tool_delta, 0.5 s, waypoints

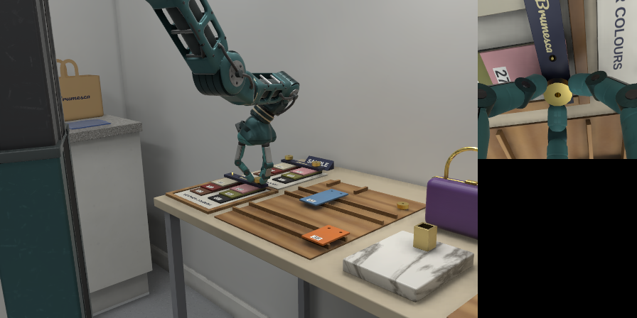R 38 349 1193, 0 100 0, 100 0 0, 23, tips 0 -20 152, 17 10 153, -17 10 152. Base. Camera 1193, -1 24 97, 100 4 0

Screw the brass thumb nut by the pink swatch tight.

R500500500500500569482t500505497i494496496m506496497 B500500500
